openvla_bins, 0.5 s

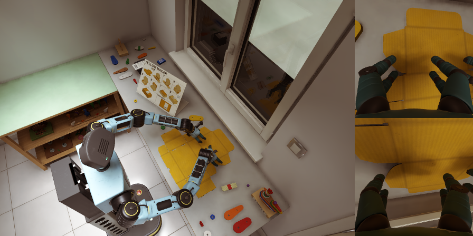R 245 256 1502, 36 18 92, -51 -78 35, 112, tips 19 -66 131, 19 66 131, -19 66 131, -19 -66 131. L 161 130 1592, 51 39 77, 44 65 -62, 69, tips 19 42 131, 19 -43 131, -19 -43 131, -19 43 131. Base. Camera 2197, 0 -56 -83

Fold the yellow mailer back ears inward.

129 128 128 128 128 128 255 128 128 128 128 128 128 128 128 128 128 128 128 128 129 128 128 128 128 145 128 132 128 128 121 128 128 121 128 128 135 128 128 128 128
